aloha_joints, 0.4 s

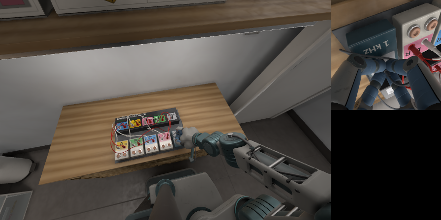R joints -14 -90 7 140 -10 2 -13, 73 401 68, -29 45 -84, -42 73 54, 5, tips 0 -12 155, 11 0 158, 0 12 157, -11 0 158. Torso joints 519. Base. Head 78 60. Camera -46 228 694, 10 49 -87, 98 -21 0
[-0.240, -1.566, 0.119, 2.441, -0.179, 0.039, -0.233, 0.03, 0.000, -0.012, 0.155, 0.011, 0.000, 0.158, 0.000, 0.012, 0.157, -0.011, 0.000, 0.158, 0.519, 0.000, 0.000, 0.000, 1.363, 1.048]

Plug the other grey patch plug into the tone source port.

[-0.241, -1.566, 0.115, 2.440, -0.178, 0.046, -0.231, 0.08, 0.000, -0.022, 0.157, 0.021, 0.000, 0.157, 0.000, 0.022, 0.157, -0.021, 0.000, 0.157, 0.520, 0.000, 0.000, 0.000, 1.362, 1.048]
